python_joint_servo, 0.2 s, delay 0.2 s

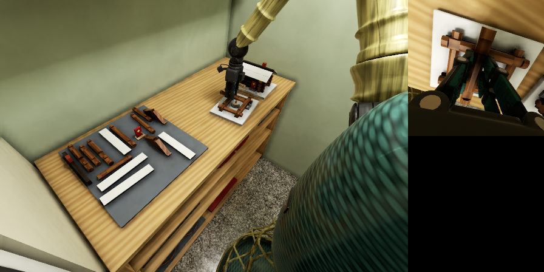R joints 154 32 -20 118 -36 -30 3, 560 -530 92, 0 1 -100, -7 -100 -1, 19. Torso joints 655. Base. Camera 285 261 639, 33 -61 -73, -87 -50 3
arm.servo_j([2.679, 0.562, -0.341, 2.057, -0.626, -0.521, 0.046])
arm.gripper.move(0.019)
torso.move(0.655)
base.move(0.000, 0.000, 0.000)

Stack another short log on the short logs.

arm.servo_j([2.725, 0.651, -0.430, 2.001, -0.687, -0.557, -0.034])
arm.gripper.move(0.011)
